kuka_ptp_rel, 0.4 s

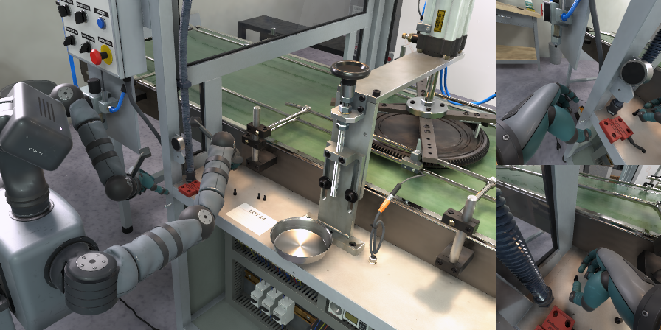R joints 81 -3 -50 43 58 -63 34, 618 106 34, -10 46 -88, 98 21 0, 10, tips 17 29 106, 18 65 107, 6 44 74, -10 41 66, -22 39 59. L joints 127 19 -128 133 -114 100 28, 442 149 36, 76 -6 -65, -11 -99 -4, 41, tips 15 -8 124, 15 -85 125, 6 -43 74, -10 -40 66, -22 -39 60. Torso joints 471. Camera -203 -817 795, 62 59 -52, 70 -71 2

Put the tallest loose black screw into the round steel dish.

R: PTP_REL {A1 0.86, A2 -1.07, A3 -8.93, A4 -6.76, A5 8.33, A6 7.47, A7 -2.53}
R: GRIP(10.0)
L: PTP_REL {A1 -0.23, A2 -0.13, A3 -0.14, A4 0.01, A5 -0.17, A6 0.02, A7 0.27}
L: GRIP(40.9)
SET_torso({t1 1.5})
